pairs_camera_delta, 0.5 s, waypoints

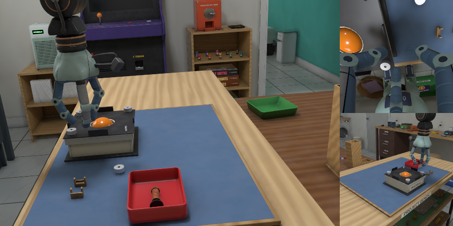R -188 11 779, 6 94 35, -59 32 -74, 32, tips 0 -24 146, 21 12 146, -21 12 146. Base. Camera 388, -6 -94 -35

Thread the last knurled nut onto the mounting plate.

position x=+48 y=+13 z=-32 rotation rx=-3.3 ry=-47.9 rz=-18.1 grip=+1 thumb thumb_x=+0 thumb_y=+0 thumb_z=+0 index index_x=+0 index_y=+0 index_z=+0 middle middle_x=+0 middle_y=+0 middle_z=+0 | base forward=+0 left=+0 turn_left=+0.0
